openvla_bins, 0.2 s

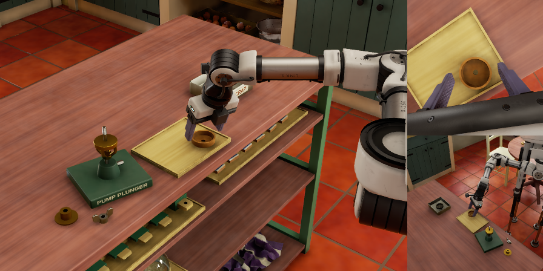R 2 -13 1467, -20 59 78, 86 -28 43, 76. Camera 851, 1 -83 -56

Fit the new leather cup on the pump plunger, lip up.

128 134 132 128 128 128 177
